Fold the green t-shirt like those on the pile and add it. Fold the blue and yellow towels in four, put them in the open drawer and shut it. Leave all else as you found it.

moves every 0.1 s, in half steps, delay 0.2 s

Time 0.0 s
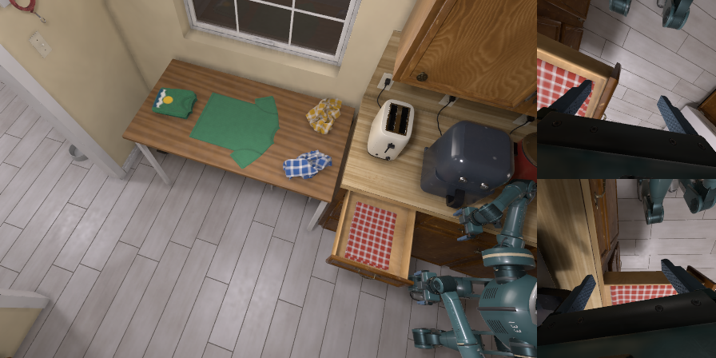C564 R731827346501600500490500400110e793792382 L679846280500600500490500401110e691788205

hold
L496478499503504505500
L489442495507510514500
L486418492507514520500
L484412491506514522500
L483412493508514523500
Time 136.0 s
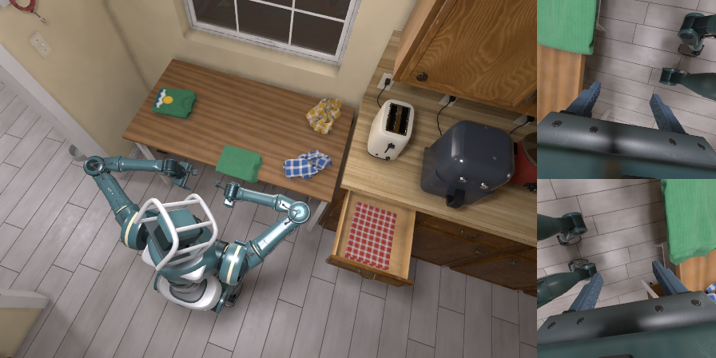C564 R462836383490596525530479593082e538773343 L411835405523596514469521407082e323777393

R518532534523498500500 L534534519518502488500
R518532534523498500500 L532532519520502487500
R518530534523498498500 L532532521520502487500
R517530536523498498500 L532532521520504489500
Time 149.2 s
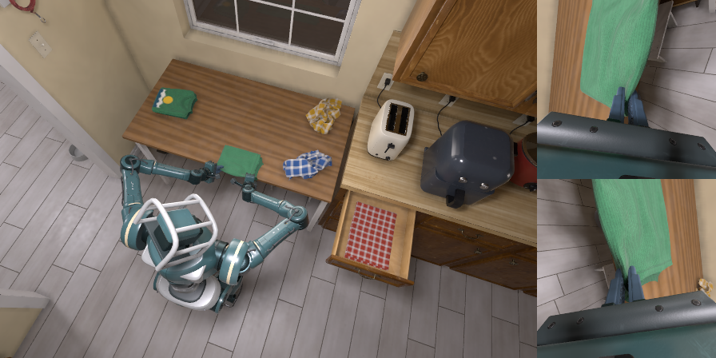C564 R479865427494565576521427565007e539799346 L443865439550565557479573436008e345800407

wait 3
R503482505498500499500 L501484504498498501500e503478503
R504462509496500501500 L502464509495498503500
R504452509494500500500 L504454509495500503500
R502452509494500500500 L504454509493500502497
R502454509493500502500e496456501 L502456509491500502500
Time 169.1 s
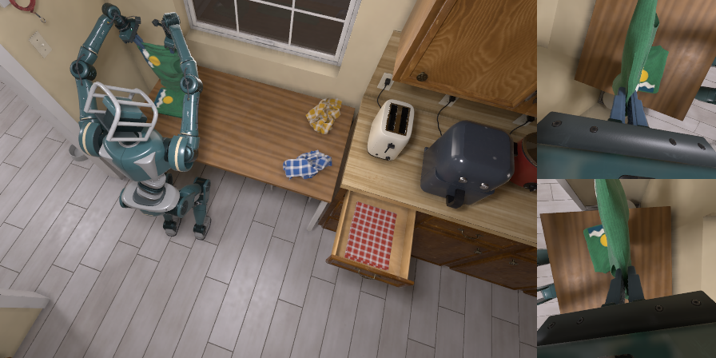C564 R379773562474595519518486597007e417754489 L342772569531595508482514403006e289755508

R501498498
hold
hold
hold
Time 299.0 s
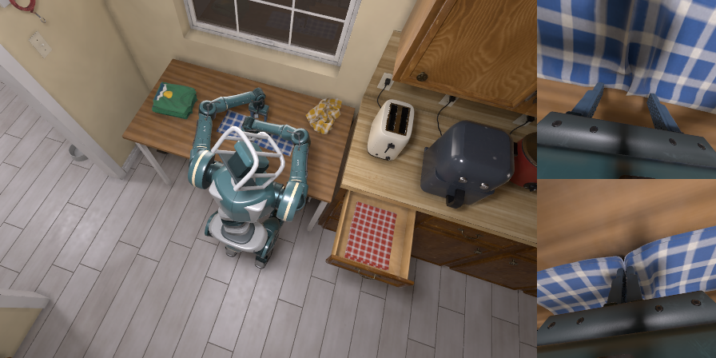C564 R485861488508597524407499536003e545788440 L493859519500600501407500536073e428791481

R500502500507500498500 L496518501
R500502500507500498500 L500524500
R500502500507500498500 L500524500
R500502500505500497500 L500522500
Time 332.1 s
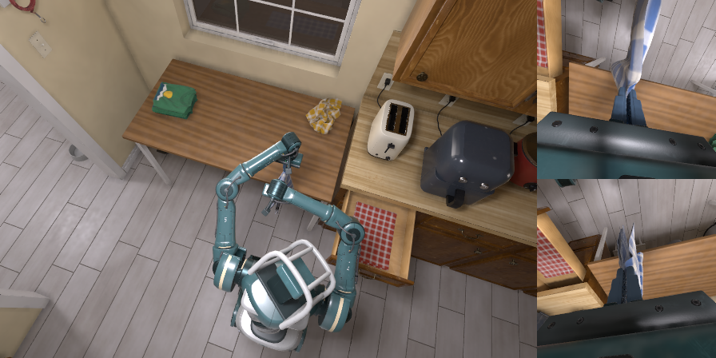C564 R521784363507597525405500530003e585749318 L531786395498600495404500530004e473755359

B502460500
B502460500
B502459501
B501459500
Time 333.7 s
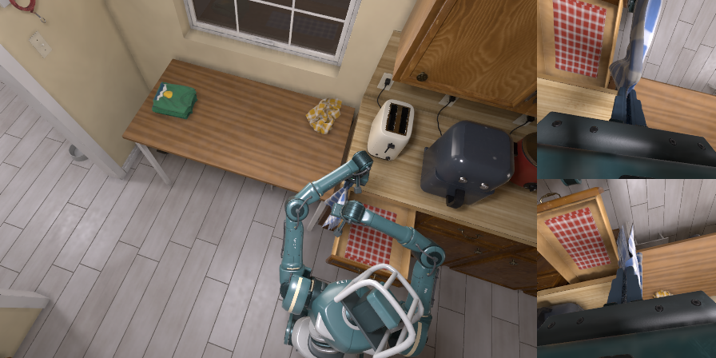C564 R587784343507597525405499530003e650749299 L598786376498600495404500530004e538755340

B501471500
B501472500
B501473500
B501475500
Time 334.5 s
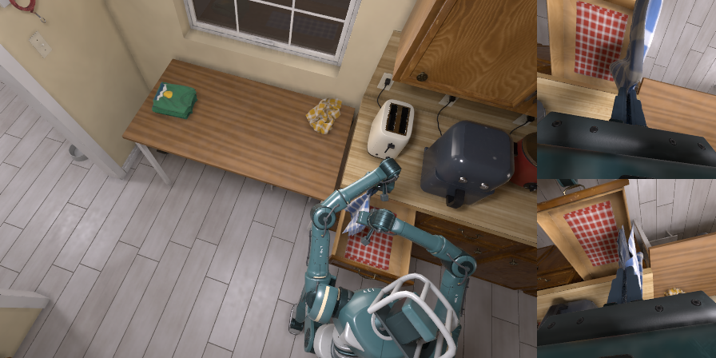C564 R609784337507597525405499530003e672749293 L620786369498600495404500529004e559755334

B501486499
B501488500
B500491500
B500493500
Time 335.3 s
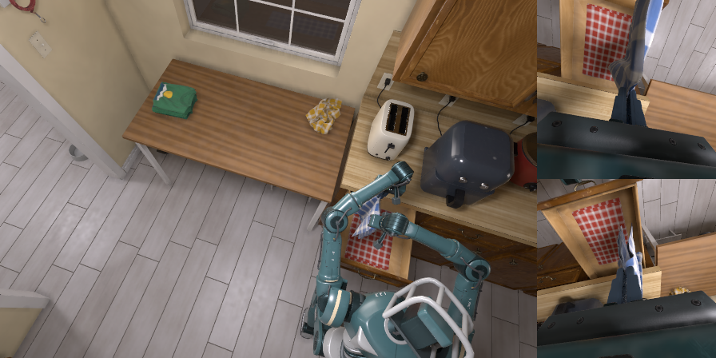C564 R617784334507597525405499530003e680749290 L628786367498600495404500529004e568755331

hold
hold
hold
hold
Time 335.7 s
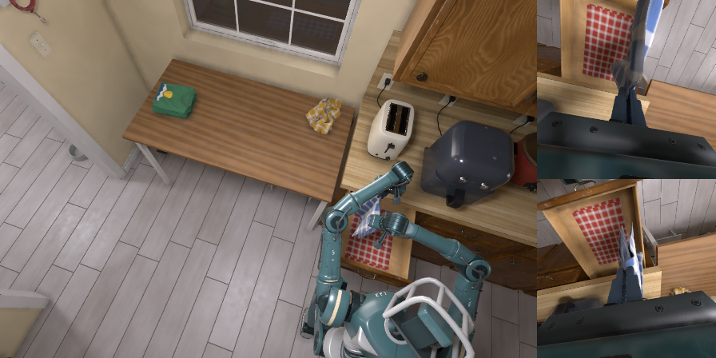C564 R617784334507597525405499530003e680749290 L628786367498600495404500529004e567755331

B500502500
B500507500
B500514499
B500520499
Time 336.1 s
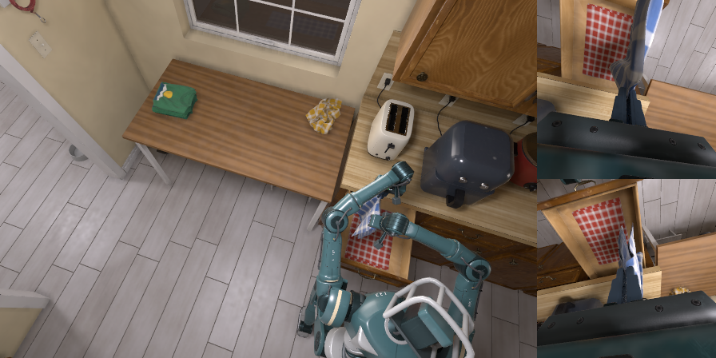C564 R617784335507597525405499530003e679749291 L627786367498600495404500529004e566755332

B500525499
B500529499
B500532499
B500534499
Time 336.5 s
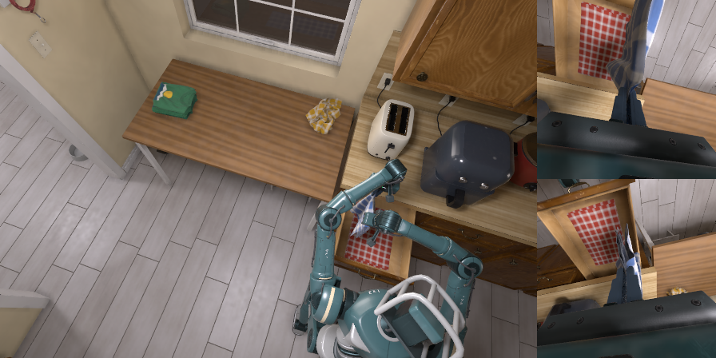C564 R608784338507597525405499530003e669749294 L619786370498600495405500530004e557755335

B501536499
B501535499
B500533499
B500530499
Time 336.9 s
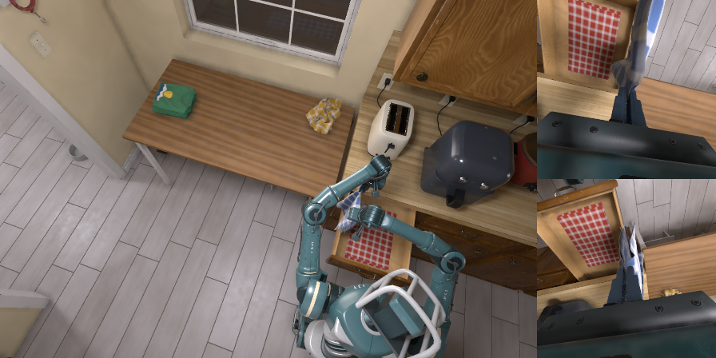C564 R595784343507597525405499531003e655749299 L605786375498600495405500530004e543755341

B500527499
B500523499
B500517499
B500511500
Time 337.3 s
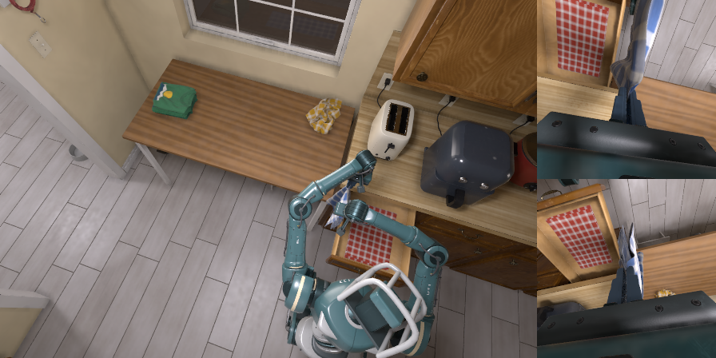C564 R583784347508597525405500531003e644749303 L593786379498600495405500530004e532755345

hold
hold
hold
hold
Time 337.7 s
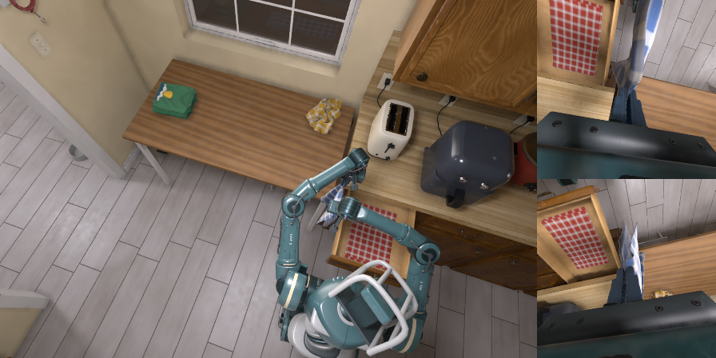C564 R579784348508597525405500531003e641749303 L590786381498600495405500530004e529755345

hold
hold
R500524500 L500524500
R498546499 L499548498
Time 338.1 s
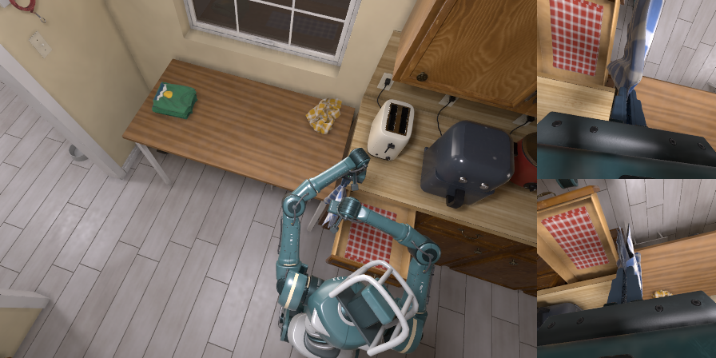C564 R579784348508597525405500531003e641749303 L590786381498600495405500530004e530755345

R496558499498502501500 L498558499500502500500
R498556499 L498556499
R499556498498500499500 L498556499
R498556499498500499500 L501556498
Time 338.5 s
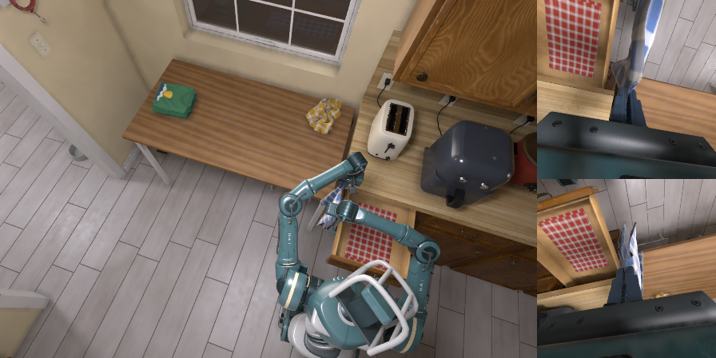C564 R579793348507597524405499532003e643753306 L590795380498600496405500531004e525759348

R498556499498502499500 L498556499498502499500
R498556499498502501500 L498556499
R496556499 L499556498e490514506
R498554499 L501554498e492514506
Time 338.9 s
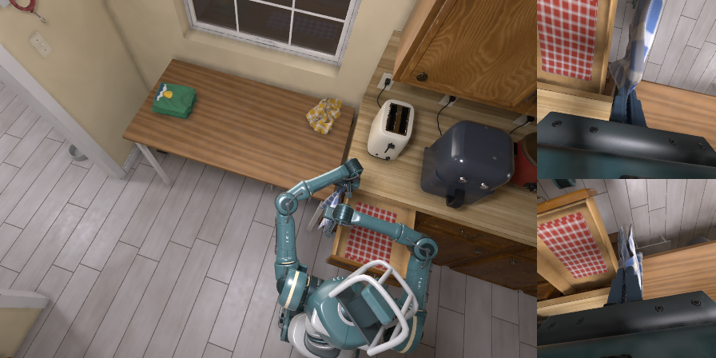C564 R578806348508597523405500532003e645758309 L589808380498600495405500532004e522765350

R499556498498500499500 L501554498500502500500
R498552499498502499500 L498552499
R498532499 L498532499
L500510500
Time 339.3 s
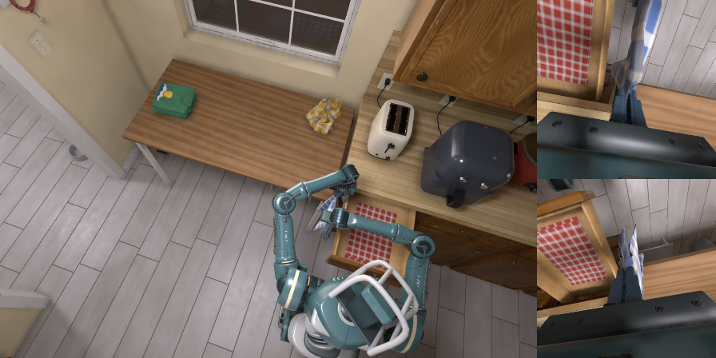C564 R578818347508597521406500533003e645763312 L589820380498600495406500533004e521769352

hold
hold
hold
hold
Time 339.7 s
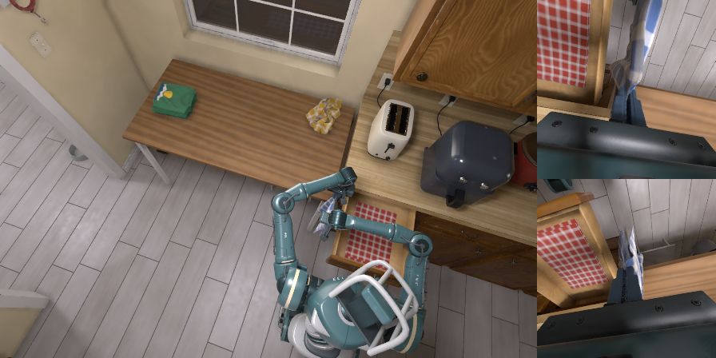C564 R578820347508597521406500533003e645763312 L589823380498600495406500533004e520769352

hold
hold
hold
hold
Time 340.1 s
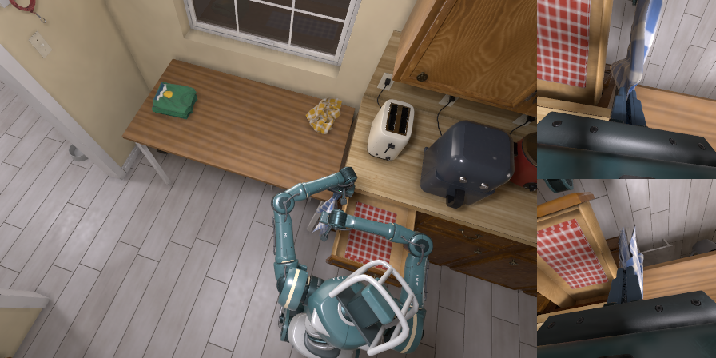C564 R578820347508597521406500533003e645763312 L589823380498600495406500533004e520769352

hold
hold
hold
hold
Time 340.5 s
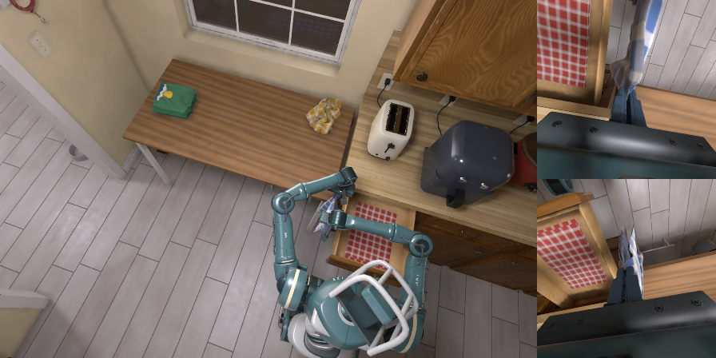C564 R578820347508597521406500533003e645763312 L589823380498600495406500533004e520769352

hold
B500497500
B500492500
B501486500
B501481500
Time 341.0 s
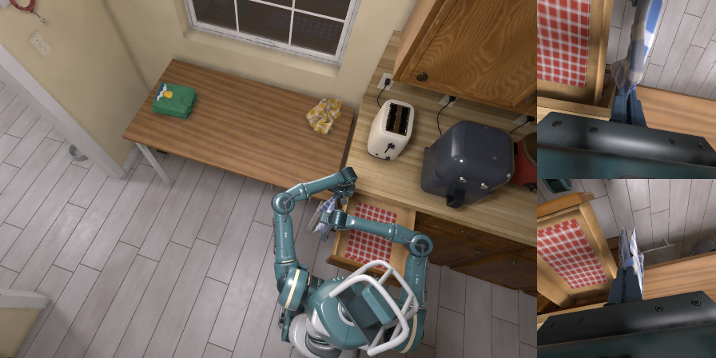C564 R579820347508597521406500533003e646763311 L590823379499600495406500533004e522769352

B501476500
B501471500
R501500498 B501467500
B502466500
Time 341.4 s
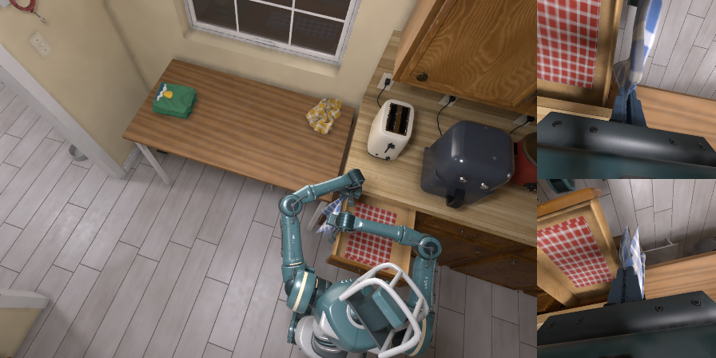C564 R588820344508597521406500533003e656763309 L600823376498600495406500533004e531769349

B502465500
B502464500
R500500500 B501464500
B501466500
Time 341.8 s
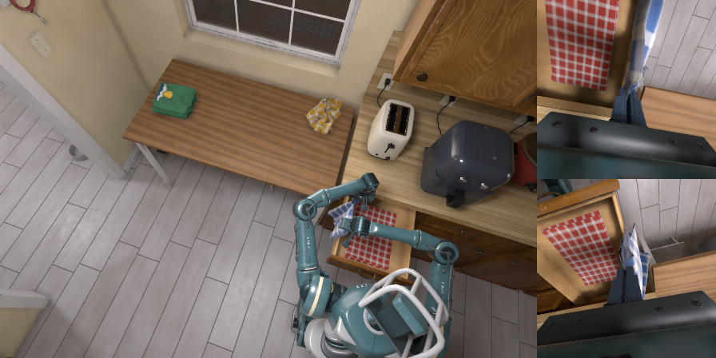C564 R605820339508597521406500533003e670763304 L617823371498600495406500533004e546769345

B501469500
B501473500
B501477500
B501482500
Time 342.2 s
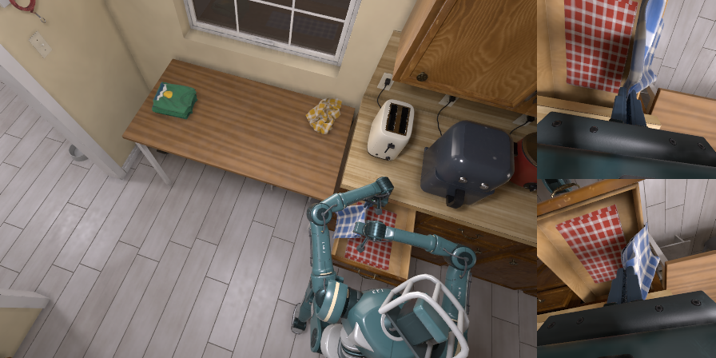C564 R617820336508597521406500533003e684763300 L628823368498600495406500533004e559769341

B501488500
B500494500
hold
hold
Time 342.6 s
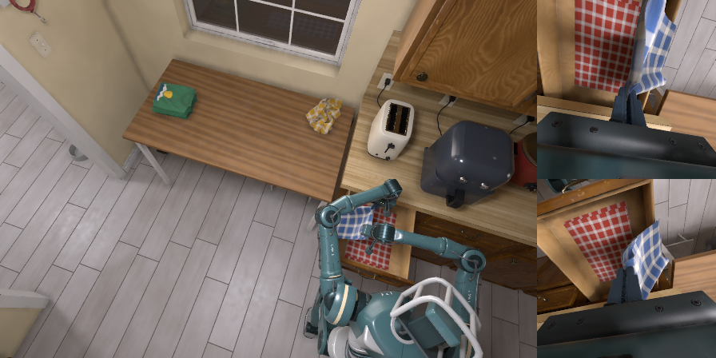C564 R622820334508597521406500533003e689763299 L633823366498600495406500533004e565769339

hold
hold
hold
hold
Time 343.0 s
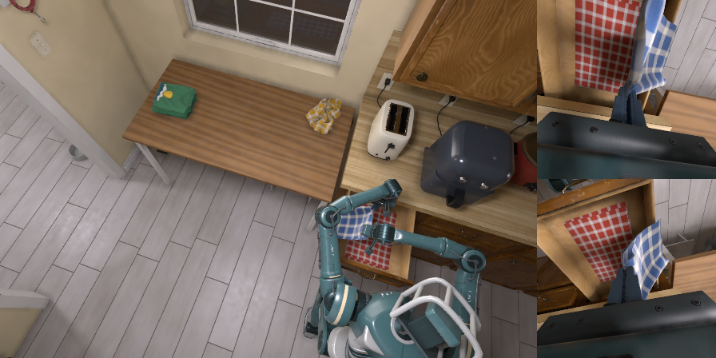C564 R622820334508597521406500533003e689763299 L633823366498600495406500533004e564769339

hold
R502502501 L502502501
R509512498499500502500 L509510498501500502500
R518524494499500504500 L520522495
R524528494500500506500 L524528494503500503500
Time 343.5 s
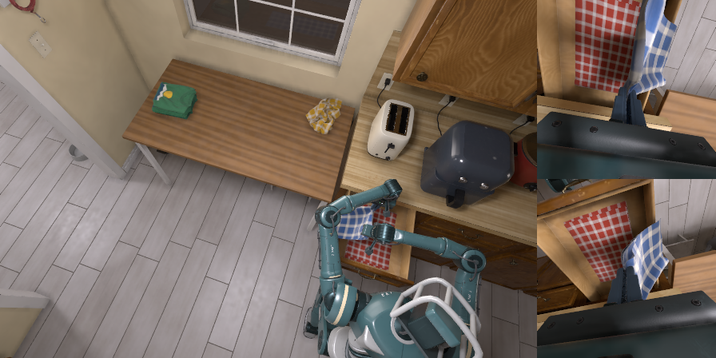C564 R622821334508597521406500533003e690764299 L634823366498600495406500533004e565769339

R524530494500500506500 L524526496503500505500
R524530494499500504500 L524524496503500505500
R524530494499500504500 L524526496503500503500
R524532494501500504500 L522530495503500503500
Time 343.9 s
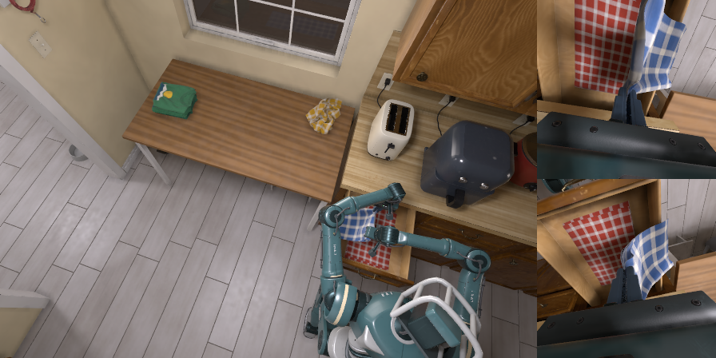C564 R627827333504598522406496533003e697767299 L638828365495600497406496533004e571771340

R522532495501500504500 L524534496503500505500
R522534495501500504500 L523534498
R522534495501500504500 L524534496501500504500
R524534496501500504500 L524534496501500504500
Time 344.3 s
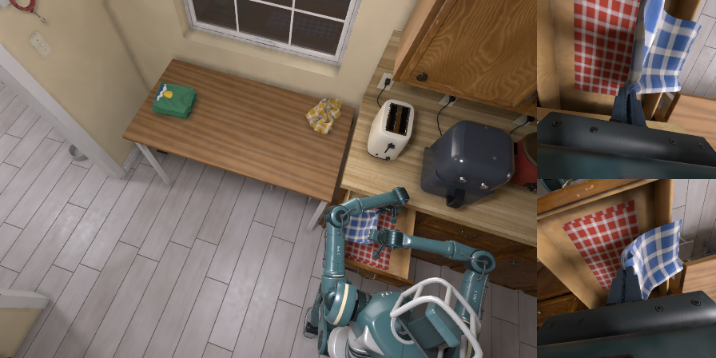C564 R632834332501598522406493533003e704771298 L644835364492600499406493533004e577774341

R524534496501500504500 L524534496503500505500
R521534497501500504500 L521534499
R518534496 L517534498501502502500
R518536496501500502500 L517534498501500502500
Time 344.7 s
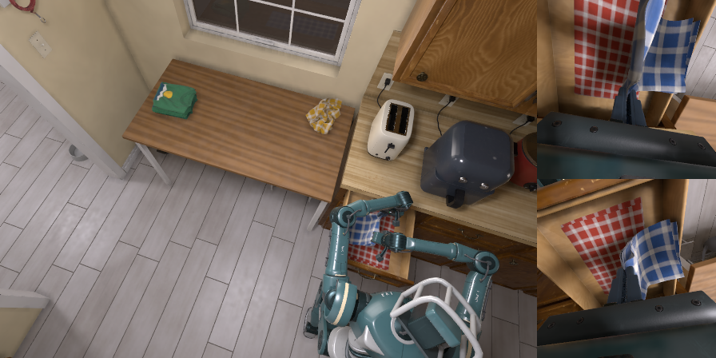C564 R637841331497597523406490533003e710775297 L649843363489599500406489533004e584778341

R517534498501500504500 L519534499501500502500
R519534499 L517534498501500504500
R519534497499500502500 L519534499
R520536495 L521534497
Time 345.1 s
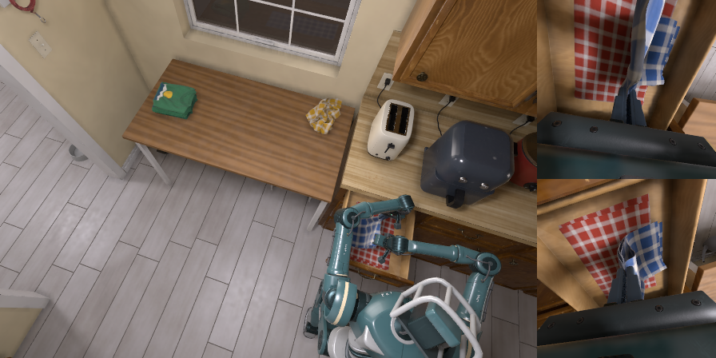C564 R641849330495597524407487533003e714779296 L652850363487599501407487533004e589782340

R524536494 L524534496
R524534494 L524534494
R526534495 L526534495
R526534495e519510491 L526536495
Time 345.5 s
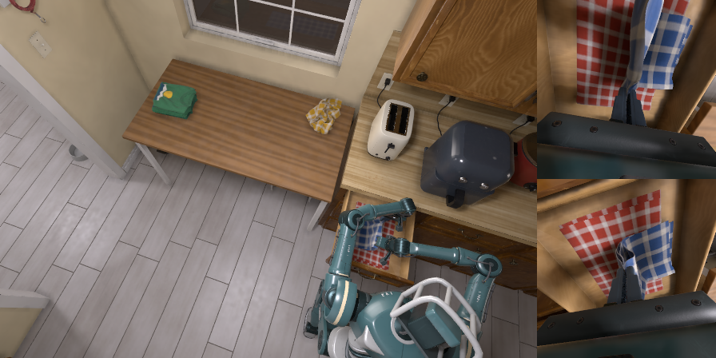C564 R646856330494597524407486533003e719783295 L657858362486599501407486533004e595787340

R527534493 L526534497
R525530492 L524530494
R523526492 L525524492
R525524492501500498500 L524524494
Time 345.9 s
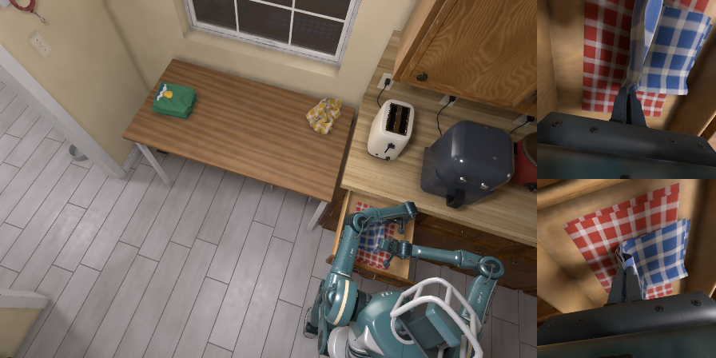C564 R652864328494597524407486533003e723786292 L663866360486599501407486533004e601792338

R525524492 L524524494501500498500
R523524492 L525524492
R523524492499500498500 L525522492
R525520490 L525520492501500498500
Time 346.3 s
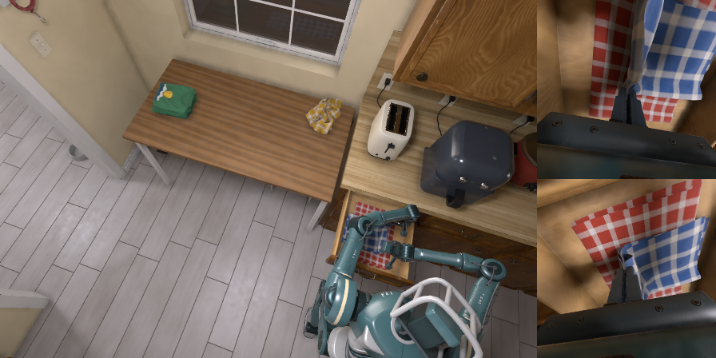C564 R656869327495597524407487533003e726789290 L668870359487599501406487533004e607796335

R527516491499500498500 L525518492499500498500
R527514491 L527514493499500498500
R525514490499500498500 L527512491
R516510494 L516508494501500498500
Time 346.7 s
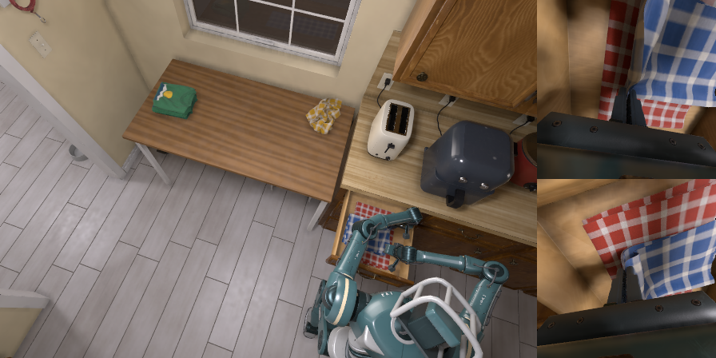C564 R663873324497597523406489533003e730790288 L674875357488599500406489533004e612800332

hold
hold
hold
L502500501
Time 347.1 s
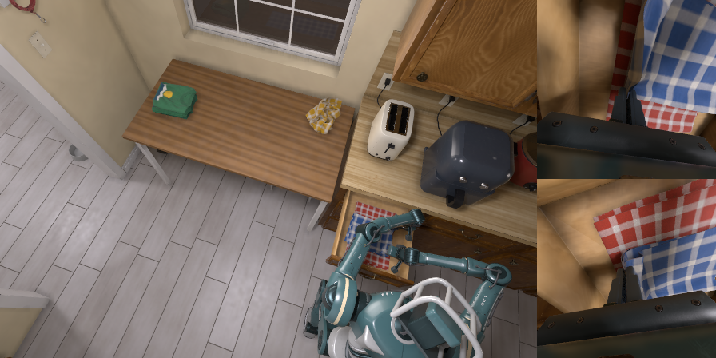C564 R665875324498597523406490533003e731791287 L676876356489599500406489533004e614801331

R501504498 L502502501
R502508499498500499500 L504504499499500498500
R503512497496500499500 L504506499
R502512499496500499517 L504506501499500498517
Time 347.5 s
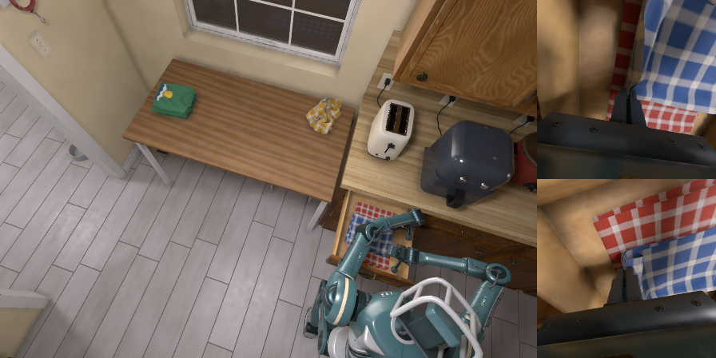C564 R665875324498597523406490533003e731791287 L676876356489599500406490533004e614801331

hold
hold
R500500500
hold
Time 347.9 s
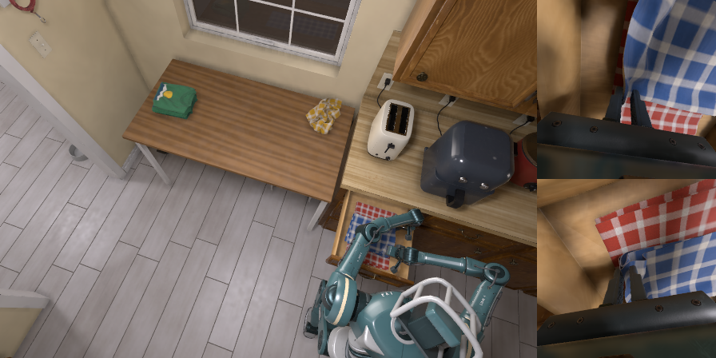C564 R665877323498598521406491533020e730792287 L677877356491600499406491533021e614802331

R504500499 L504500499
R509500496499500498500 L509500496499500498500
R512500495499500496500 L512502495499500496500
R511500497499500496500 L511502497499500496500
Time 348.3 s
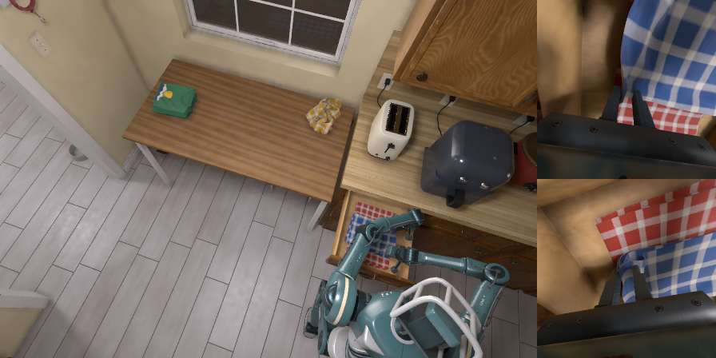C564 R666877323499598521406492533020e731792287 L678877355491600499406492533021e615802330

R513500497497500495500 L511502497499500496500
R514502495497500495500 L511500497499500496500
R514502495499500496500 L512500495497500495500
R511502497499500496500 L512502495498500493500
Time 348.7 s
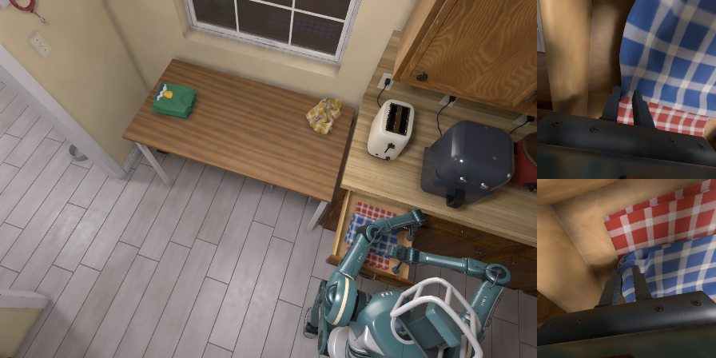C564 R669877322503598519406496533020e731791286 L681877355495600498406496533021e615803330

R511502497498500493497 L514502495498500493497
R512502495498500493497 L513502497498500493500
R514500495498500493500 L514502495
R514500495497500495500 L511502497499500496500
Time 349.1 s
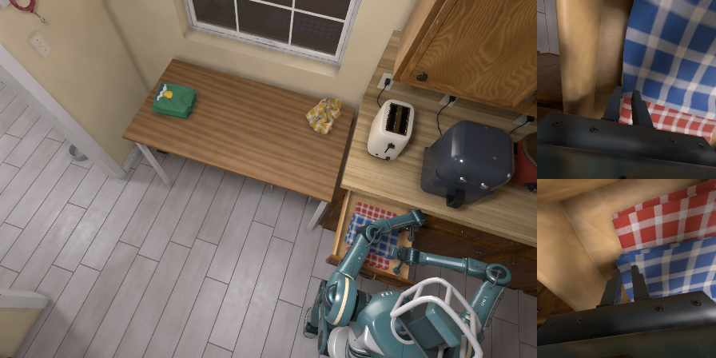C564 R672878321506598518406500533017e731790286 L683878354499600496406501533018e615804330

R509502498499500496500 L509500496499500496500
R504502499
L500500500
hold
